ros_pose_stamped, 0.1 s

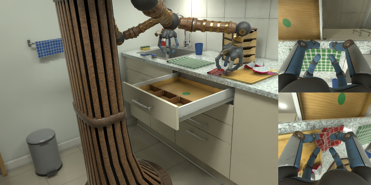R 716 -173 965, 8 43 -90, 68 64 36, 57, tips 0 -39 179, 38 0 179, 0 38 179, -38 0 179. L 638 315 1028, 0 0 -100, -71 71 0, 50, tips 0 35 179, 35 0 179, 0 -35 179, -34 0 179. Base. Camera -528 -1170 1413, 47 81 -35, 84 -53 -8
right_pose: {position: {x: 0.7160, y: -0.1727, z: 0.9654}, orientation: {x: -0.365, y: -0.904, z: -0.218, w: 0.044}}
right_gripper: {position: 0.0572}
right_thumb: {thumb_x: 0.0000, thumb_y: -0.0385, thumb_z: 0.1788}
right_index: {index_x: 0.0384, index_y: -0.0001, index_z: 0.1787}
right_middle: {middle_x: -0.0001, middle_y: 0.0383, middle_z: 0.1786}
right_ring: {ring_x: -0.0383, ring_y: 0.0001, ring_z: 0.1786}
left_pose: {position: {x: 0.6380, y: 0.3149, z: 1.0282}, orientation: {x: 0.383, y: -0.924, z: 0.002, w: 0.001}}
left_gripper: {position: 0.0495}
left_thumb: {thumb_x: 0.0000, thumb_y: 0.0345, thumb_z: 0.1792}
left_index: {index_x: 0.0346, index_y: 0.0002, index_z: 0.1790}
left_middle: {middle_x: 0.0001, middle_y: -0.0346, middle_z: 0.1790}
left_ring: {ring_x: -0.0343, ring_y: 0.0001, ring_z: 0.1788}
base: {forward: 0.0000, left: 0.0000, turn_left: 0.000}

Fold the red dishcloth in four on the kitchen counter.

right_pose: {position: {x: 0.7161, y: -0.1719, z: 0.9636}, orientation: {x: -0.365, y: -0.904, z: -0.218, w: 0.044}}
right_gripper: {position: 0.0574}
right_index: {index_x: 0.0384, index_y: -0.0001, index_z: 0.1789}
right_middle: {middle_x: -0.0001, middle_y: 0.0382, middle_z: 0.1788}
right_ring: {ring_x: -0.0383, ring_y: 0.0001, ring_z: 0.1789}
left_pose: {position: {x: 0.6380, y: 0.3148, z: 1.0282}, orientation: {x: 0.383, y: -0.924, z: 0.002, w: 0.001}}
left_thumb: {thumb_x: 0.0000, thumb_y: 0.0346, thumb_z: 0.1792}
left_index: {index_x: 0.0347, index_y: 0.0002, index_z: 0.1789}
left_middle: {middle_x: 0.0001, middle_y: -0.0347, middle_z: 0.1790}
left_ring: {ring_x: -0.0344, ring_y: 0.0001, ring_z: 0.1787}
